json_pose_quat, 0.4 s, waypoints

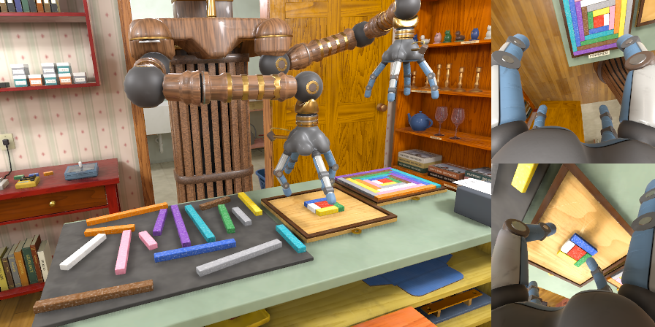R 627 103 72, 1 0 -100, 6 100 0, 93, tips 0 -56 179, 142 0 162, 0 56 179, -145 0 159. L 465 553 297, 0 0 -100, 57 -82 0, 195, tips 0 110 179, 110 0 179, 0 -110 179, -110 0 179. Camera 1461 -349 418, -91 30 -27, 32 95 -4
{"right": {"position": [0.627, 0.103, 0.072], "rotation": [0.004, 0.032, 0.999, -0.002], "gripper": 0.093, "thumb": [0.000, -0.056, 0.179], "index": [0.142, 0.000, 0.162], "middle": [0.000, 0.056, 0.179], "ring": [-0.145, 0.000, 0.159]}, "left": {"position": [0.465, 0.553, 0.297], "rotation": [0.001, 0.954, 0.299, 0.000], "gripper": 0.195, "thumb": [0.000, 0.110, 0.179], "index": [0.110, 0.000, 0.179], "middle": [0.000, -0.110, 0.179], "ring": [-0.110, 0.000, 0.179]}}

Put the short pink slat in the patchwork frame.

{"right": {"position": [0.636, -0.039, 0.076], "rotation": [0.000, 0.215, 0.977, -0.001], "thumb": [0.000, -0.057, 0.179], "index": [0.146, 0.000, 0.158], "ring": [-0.145, 0.000, 0.158]}, "left": {"rotation": [0.001, 0.954, 0.299, -0.001]}}
